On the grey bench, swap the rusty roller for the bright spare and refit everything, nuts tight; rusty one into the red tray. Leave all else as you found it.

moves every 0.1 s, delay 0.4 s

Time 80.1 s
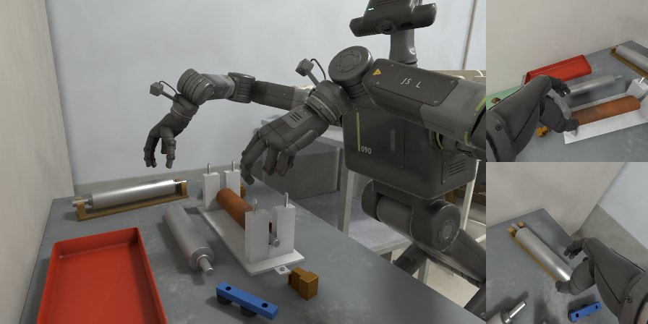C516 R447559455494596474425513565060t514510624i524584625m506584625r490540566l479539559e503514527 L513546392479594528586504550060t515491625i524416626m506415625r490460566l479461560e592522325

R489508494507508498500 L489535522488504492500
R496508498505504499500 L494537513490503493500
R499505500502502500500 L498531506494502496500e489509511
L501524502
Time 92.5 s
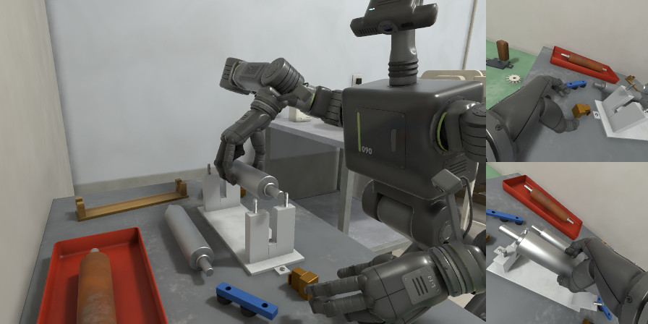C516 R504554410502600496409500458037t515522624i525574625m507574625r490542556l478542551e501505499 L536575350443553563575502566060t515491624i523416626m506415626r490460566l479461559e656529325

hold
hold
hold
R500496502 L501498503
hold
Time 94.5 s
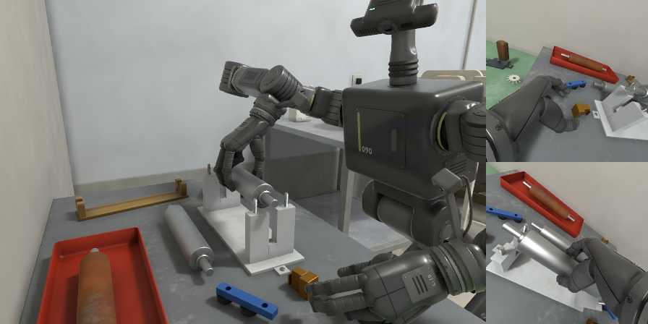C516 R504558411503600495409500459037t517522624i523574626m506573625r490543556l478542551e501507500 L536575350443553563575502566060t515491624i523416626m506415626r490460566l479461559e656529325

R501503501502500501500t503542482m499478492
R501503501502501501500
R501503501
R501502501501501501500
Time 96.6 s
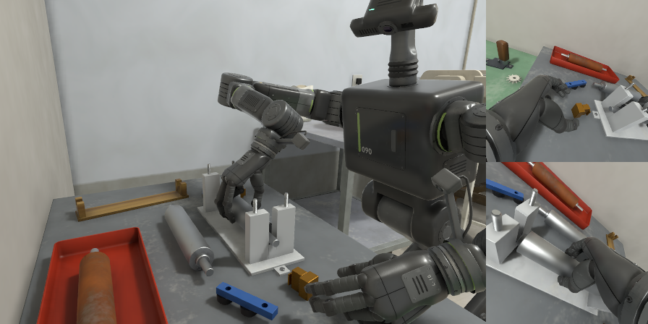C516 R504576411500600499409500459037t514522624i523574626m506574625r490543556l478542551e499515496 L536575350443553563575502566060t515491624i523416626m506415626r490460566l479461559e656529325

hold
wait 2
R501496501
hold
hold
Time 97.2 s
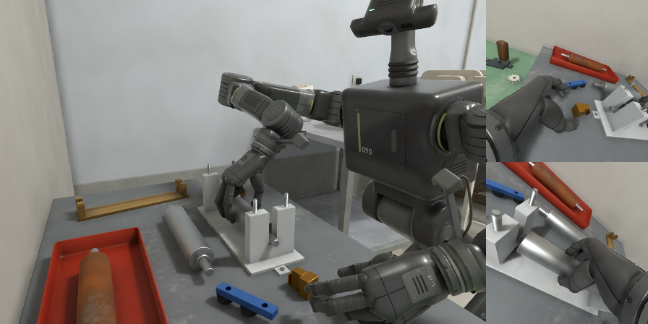C516 R504576411500600499409500459037t514522624i523574626m506574626r490543556l478542551e499514496 L536575350443553563575502566060t515491624i523416626m506415626r490460566l479461559e656529325

hold
R500497501t505540484i498476493
R500500501t502520495i499488498m500489497
R500501502t500499500i500501500m500500501
Rm500501500
Rt500499500i500502500m500502500
R501501501t500499500i500502500m500502500
Rt500498500i500503500m500503500
Rt500491500i500508500m500508500r500500503l500499501
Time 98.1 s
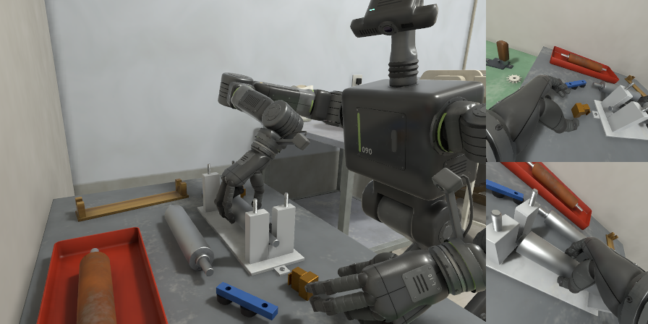C516 R504576411500600499409500459041t514519624i523575626m506575626r490543556l478542551e499515496 L536575350443553563575502566060t515491624i523416626m506415626r490460566l479461559e656529325

Rt501490500i500509500m500509499r500499504l501497503
Ri500505500m500505499r500496505l501498506
R500498502t501497500r500498505l500499504
R500492502r500500504l500500502
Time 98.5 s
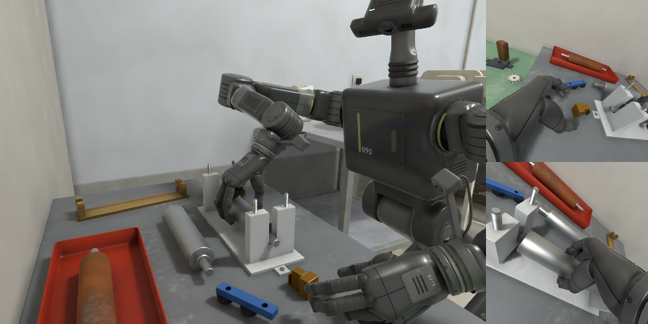C516 R504577411500600499409500459045t514518624i523578626m506578626r490543556l478542551e499515496 L536575350443553563575502566060t515491624i523416626m506415626r490460566l479461559e656529325

R500485501r500501503l500500502
R501475501m501500500r500500502
R500467503498500499500r500500502
R499459512492501498500l500500502
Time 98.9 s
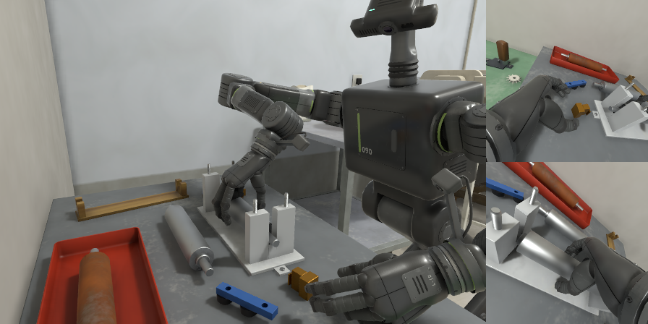C516 R504576411500600499409500459061t515509624i523584626m506584625r490540562l478540556e499515496 L536575350443553563575502566060t515491624i523416626m506415626r490460566l479461559e656529325

R497456524486503496500r500500501
R496462542482503494500
R494472556480503493500l501499501
R493484565481503493500
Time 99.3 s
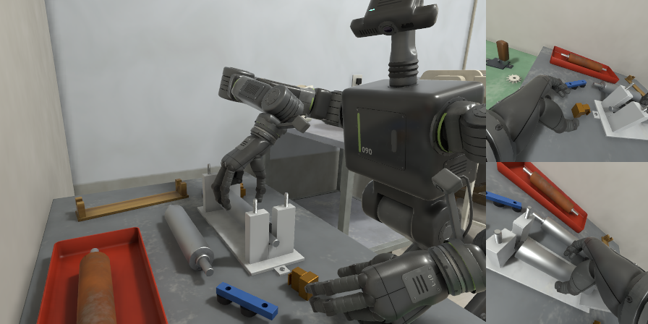C516 R504566412501600497409500459061t515509624i523584626m507584625r490541565l478540558e500511497 L536575350443553563575502566060t515491624i523416626m506415626r490460566l479461559e656529325

R493492566482503494500
R494498567483503494500
R494501567484503494500
R493506567483503494500
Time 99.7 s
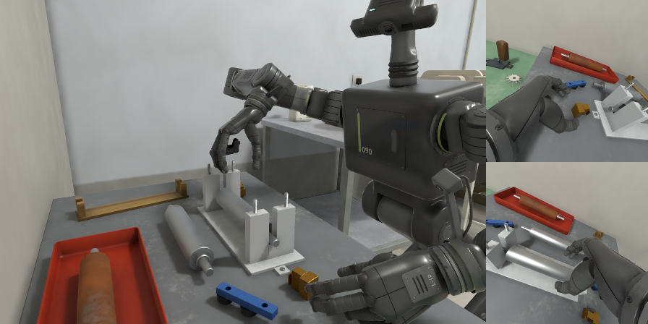C516 R502552428508596472407497464061t515509624i523584626m507584625r490541566l479539560e502511524 L536575350443553563575502566060t515491624i523416626m506415626r490460566l479461559e656529325

R493512566481504494500
R495527560479504493500
R497538548478504492500e573510531
R497547532479504493500
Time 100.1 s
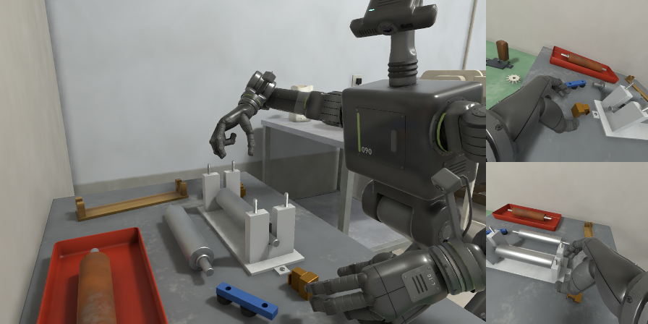C516 R500551454514585449405497468061t515509624i523584626m507584625r490541566l479539560e521523561 L536575350443553563575502566060t515491624i523416626m506415626r490460566l479461559e656529325

R497545515483503495500
R499536503490502497500
R499521498495502499500
R500509497
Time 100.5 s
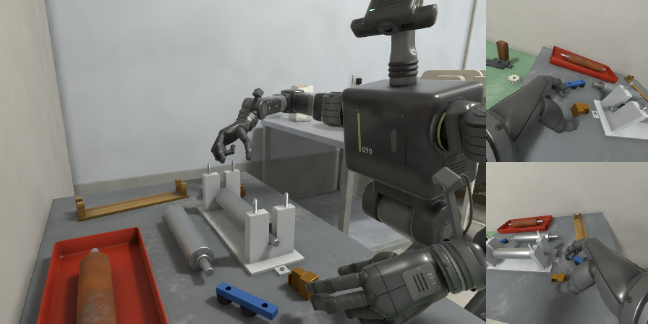C516 R499562476518565426403498474061t515509624i523584626m507584625r490541566l479539560e555530581 L536575351443553563575502566060t515491624i523416626m506415626r490460566l479461559e656529325

hold
hold
R500499500
hold
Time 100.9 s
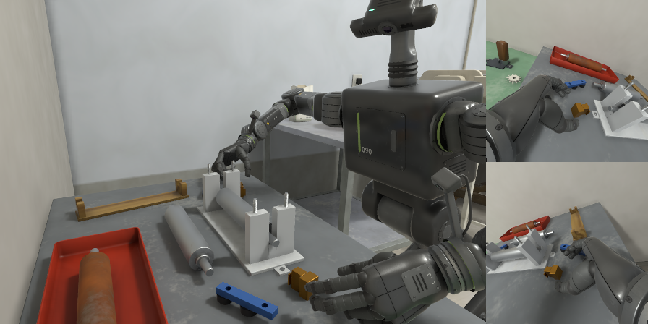C516 R498575477518553417403498478061t515509624i523584626m507584625r490541566l479539560e559531582 L536575350443553563575502566060t515491624i523416626m506415626r490460566l479461559e656529325

hold
hold
hold
R500500499
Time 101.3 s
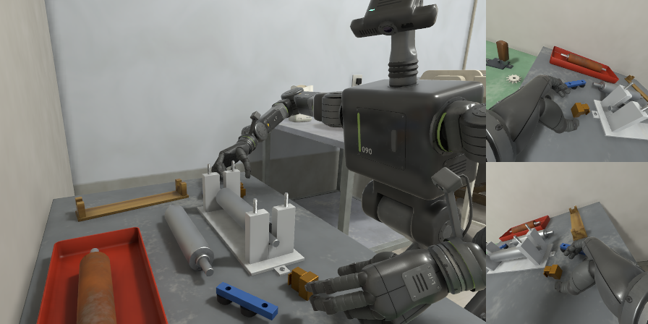C516 R498575477518553417402498478061t515509624i523584626m507584625r490541566l479539560e558530582 L536575350443553563575502566060t515491624i523416626m506415626r490460566l479461559e656529325

R499500498
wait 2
R500500500
hold
R501501498499499500500t500505500i501496499m500495500 L499501502t500495500i500504500m500506500
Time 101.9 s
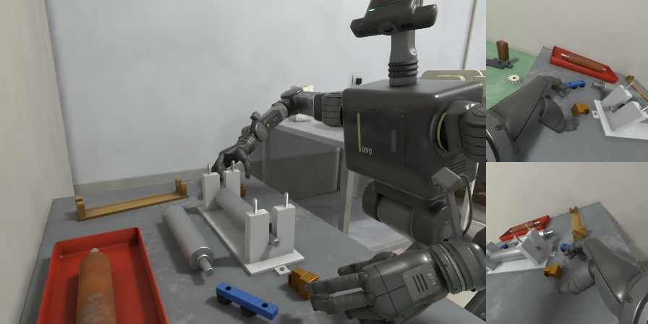C516 R498575476518553417403498478061t515509624i523584626m507584625r490541566l479539560e558530582 L536575350443553563575502566060t515491624i523416626m506415626r490460566l479461559e656529325

R501503494499498499500i501490499 L496503505i500510500m500510500
R502506490t500505500i500495500m500495500 L493506509500499500500t500495500i500505500m500505500
R503508486500498500500t500504500i500495500m500495500 L490509511t500496500i500505500m500505500
R504509485t500504500m500495500 L489509511t500496500
R503507488t500504500 L491507509t499496500
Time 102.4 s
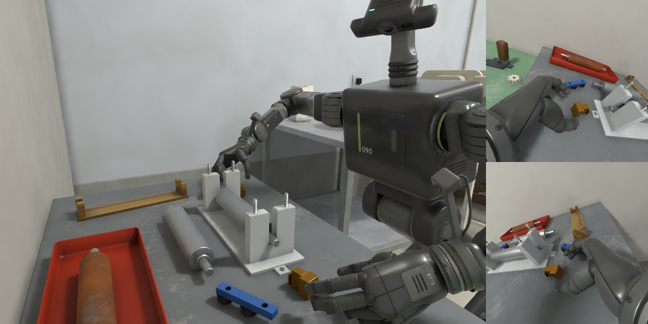C516 R498576476518553417403498477059t515510624i523583626m507583625r490541566l479539560e557530582 L536575351443553563575502566058t515490624i523417626m506416626r490460566l479461559e655529325

R501504492t499500500m499500500 L494504506t500497500i500503499m500503499
R501501496500501500500t500510499i499494500m499495499r500500499l500501499 Lt500488498i500507498m500506498r500499498l500499498
Rt500501500i500499500m500499500r500499500l500501500 L499500501t500499500i501500500m500499500r499500500l500499500
Rt501509499i500496500m500496499r500500499l500500499 Li500498501m500498501r500500501l500500501
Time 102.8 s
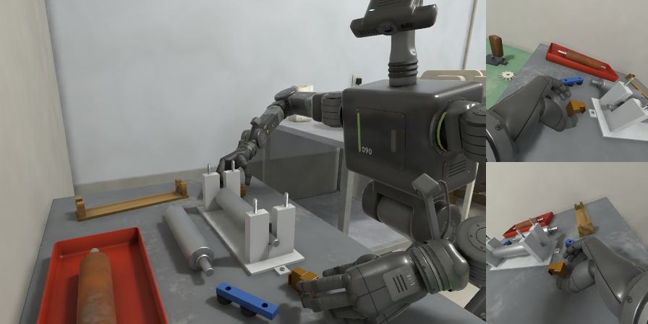C516 R500579471521553418403498474046t515516624i524576625m507576625r490541566l479539560e551531580 L532579355442553562574502567045t516484624i523424626m506425626r490460566l479461559e651532323

Rt500497500i500503500m500502500r500500501l500500501 Li500496501r500500501
Rt500504500i500495500m500496500 Lt500495500i500506500m500506500
Rt499507501i500490500m500490501 Lt500489500i500512500m500512500
Rt500510500i500489500 Lt500488500i500513500m500513500
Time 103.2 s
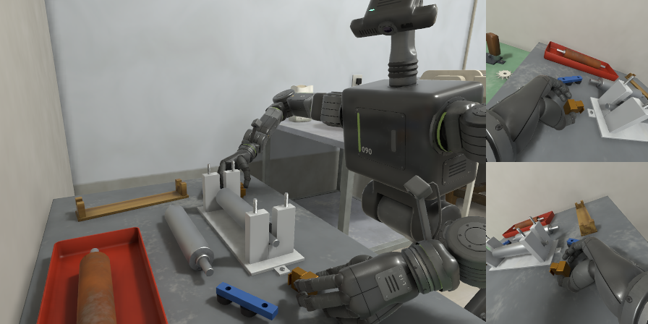C516 R500580469520552417403498475037t515521624i524572625m506573625r490540566l479539559e550532580 L531580356442553562574502567035t515477624i524428625m506427625r490460565l478460559e648533323

Rt500505500i500498500m500496500 Lt500491500i500506500m500506500
Rt501506498i499499499m500500499r500500499l500500499 Lt500497499i499503499m500502499
Rt501514496i499495498m500496497r500500497l500500497 Lt501488496i499506498m500505497r500500498l501500498
Rt502520493i499490497m500492496l501500497 Lt502480493i498510496m500509495r500500497
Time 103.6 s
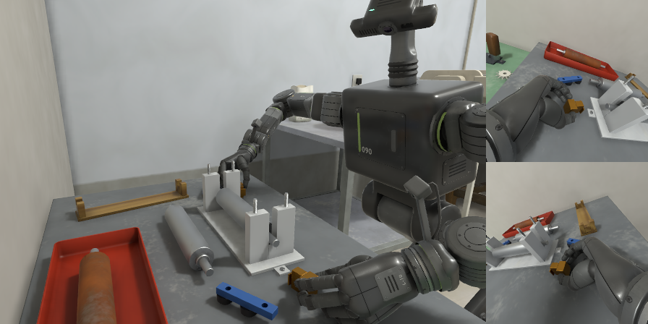C516 R500580469520552417403498475025t515526625i524566625m506566625r490540566l479539560e550532580 L531580356442553562574502567024t515473624i524434626m506434626r490460566l478461560e648533323

Rt502518494i499490497r500500497 Lt502478493i499511497m500509496r500500497l501500497
Rt502519494i498488497m500490496r500500497l501501498 Lt502478493i498512496m499511496r500500497l501500497
Rl500500498 Lr500500497
Rr500500497l500500498 Lr500500497l501500498
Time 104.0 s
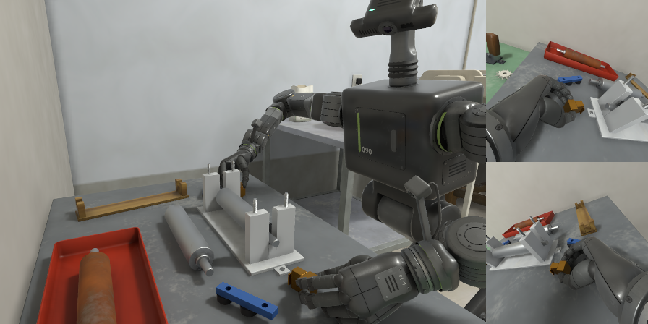C516 R500580469520553417403498475022t515529624i524566625m506566625r490540565l479539558e550532580 L531580356442553562574502567022t515473624i524436626m506436626r490460565l479461559e648533323

Rr500500497l500500498 Lr500500497l500500498
hold
Rr500501497l500501498 Lr500499497l500500498
hold
hold
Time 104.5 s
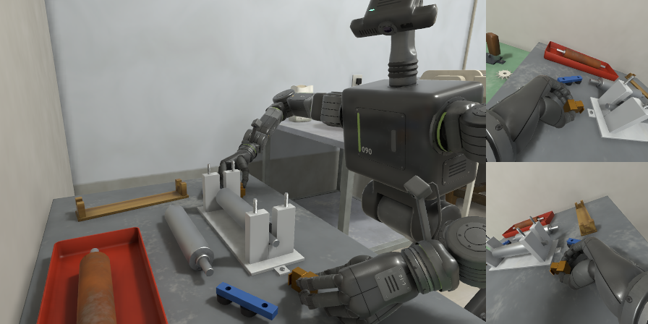C516 R500580469520552417403498475021t515529624i523565625m507565625r491540561l479540555e550532580 L531580356442553562574502567021t515472624i523436626m506436625r490460561l479461555e648533323

R500496500r499501499l500501498 L500496500r499499499l500499499
R500490500 L500491500
R499480500 L500483500500501501500
R500470500499499500500r500501499e506491503 L499474502501503501500r500499499l500499499e503496501
R499459500499497500500 L497466506501506501500
R499450498499496499500 L493459513501508501500
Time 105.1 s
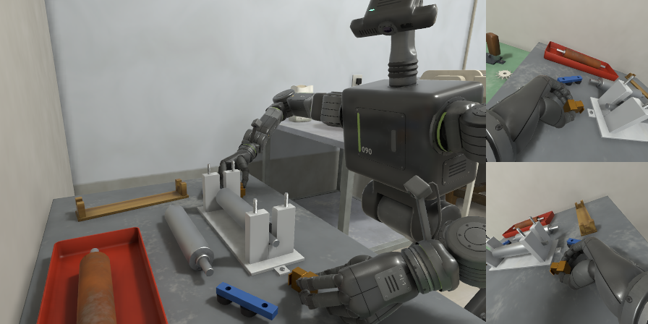C516 R500580469520552417403498475021t515529624i523565625m507565625r490541557l479541552e550532580 L531580356442553562574502567021t515472624i523436626m506436625r490459557l479461552e648533323

R496442492498496500500 L488456520502509501500
R492441485498496500500 L483457530502510501500
R486448475498495499500 L480463535502510501500e468498491
R479466460498495499500 L479473536502511501500
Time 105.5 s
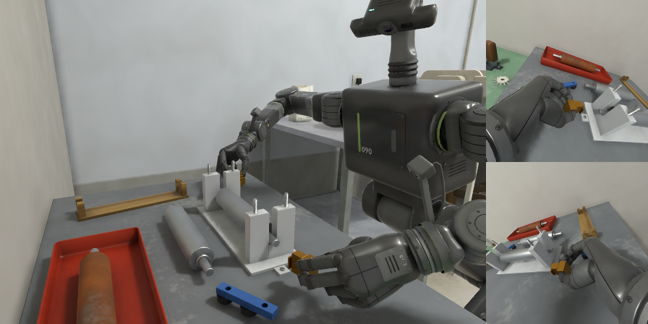C516 R500571469521552417403498474021t515529624i523565625m507565624r490542556l478542551e552529581 L530572357444552564576502565021t515472624i523436626m506436625r490458556l478459551e650532323

R475488452498495499500 L482485529502510501500
R478511458498496500500 L490499516502506501500
R484523470498497500500 L497505505
R493524485 L501505500
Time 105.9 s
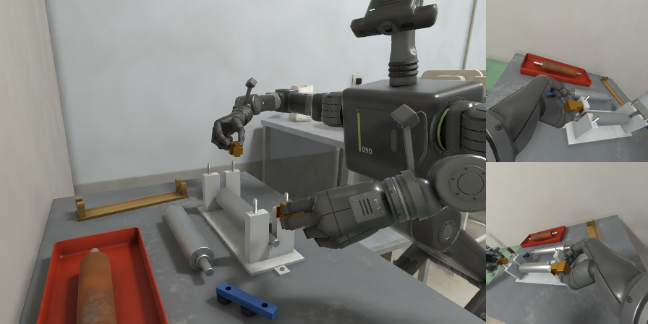C516 R498549465526551418405498469021t515529624i523565625m507565624r490542556l478542551e546529578 L525555366452550572584502555021t515472624i523436625m506436625r490458556l478459551e642531321

R499516496 L502501501
R501508502500500500500
hold
R500500501
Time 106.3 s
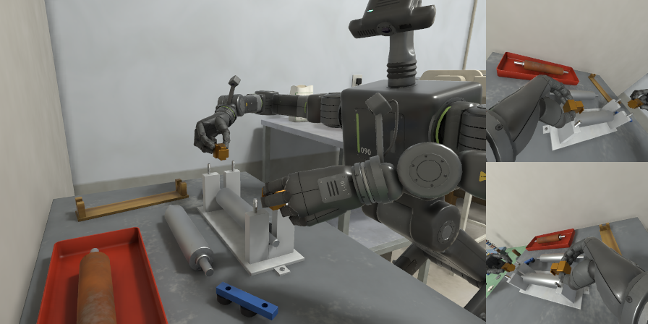C516 R488548446533549419408499461021t514529624i523565625m507565624r490542556l478542551e527531567 L519552376460548578589501545021t515472624i523436625m506436625r490458556l478459551e633531319

L501499500500501500500
L501499500
L501498500500500500500
hold
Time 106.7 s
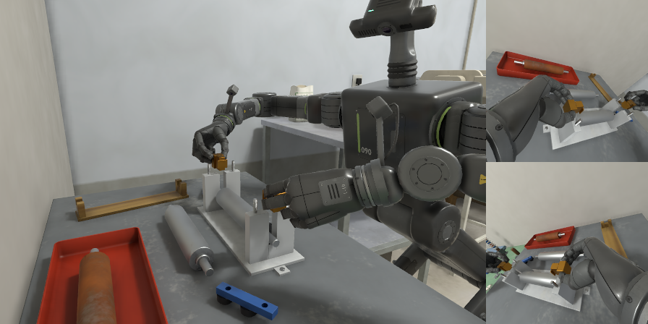C516 R487553445534548419408498461021t514529624i523565625m507565624r490542556l478542551e526532566 L519553377460548578589502545021t515472624i523436625m506436625r490458556l478459551e633532319

hold
hold
Rt504519494i499489496m499491497 L501499500
hold
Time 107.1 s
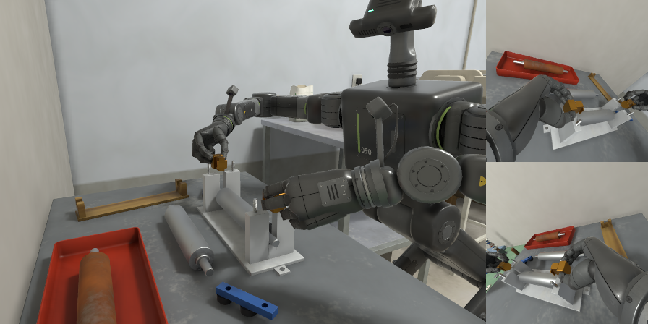C516 R487553445534548419408499461021t514529624i523565625m507565624r490542556l478542551e526532565 L519553376460548578590502545021t515472624i523436625m506436625r490458556l478459551e633532319

L501499499
R502498501 L501499499
hold
hold
hold
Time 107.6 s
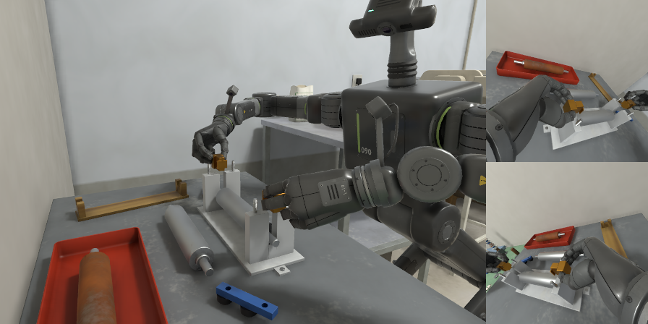C516 R487553445534548419408499461021t515529624i523565625m506565625r490542556l478542551e526532566 L519553377460548578589502545021t515472624i523436625m506436625r490458556l478459551e633532319

L501499501
R502501500499500501500 L500501501499501500500
R502503499499499502500 L500503502498502500500
R502505499499499502500 L500504502
R502504499 L500504501
R502503500 L501504501
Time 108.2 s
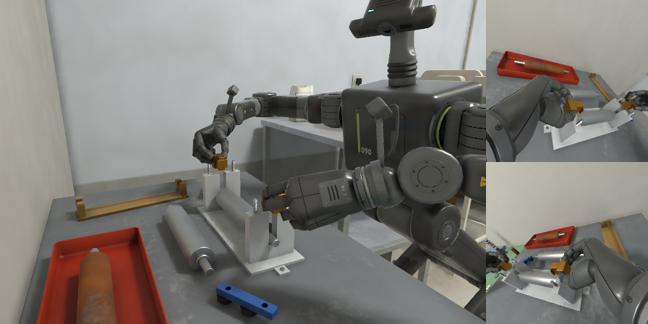C516 R488553446534548419408499461021t515529624i523565625m506565625r490542556l478542551e526532566 L519553376460548578589502545021t515472624i523436625m506436625r490458556l478459551e633532319

R502502500 L501503502
R501503500 L501503502
R501504500 L500504501
R501504500 L501504500
